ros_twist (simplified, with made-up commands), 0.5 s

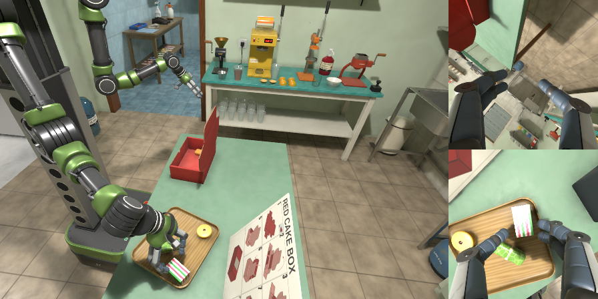R 630 -461 858, 22 -13 -97, -50 -86 1, 47, tips 0 -33 145, 12 32 147, -12 32 146. L 456 418 962, 73 -22 -64, -23 81 -54, 51, tips 0 35 145, 12 -34 147, -12 -33 146. Base. Camera 822 -775 1534, -13 78 -61, 98 20 4

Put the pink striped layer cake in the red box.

right_twist: {linear: {x: -0.005, y: 0.006, z: -0.069}, angular: {x: 0.01, y: -0.01, z: 0.13}}
right_gripper: {position: 0.048}
right_thumb: {thumb_x: 0.000, thumb_y: 0.000, thumb_z: 0.000}
right_index: {index_x: 0.000, index_y: 0.000, index_z: 0.000}
right_middle: {middle_x: 0.000, middle_y: 0.000, middle_z: 0.000}
left_twist: {linear: {x: 0.000, y: 0.000, z: 0.000}, angular: {x: 0.00, y: 0.00, z: 0.00}}
left_gripper: {position: 0.051}
left_thumb: {thumb_x: 0.000, thumb_y: 0.000, thumb_z: 0.000}
left_index: {index_x: 0.000, index_y: 0.000, index_z: 0.000}
left_middle: {middle_x: 0.000, middle_y: 0.000, middle_z: 0.000}
cmd_vel: {linear: {x: 0.000, y: 0.000}, angular: {z: 0.000}}
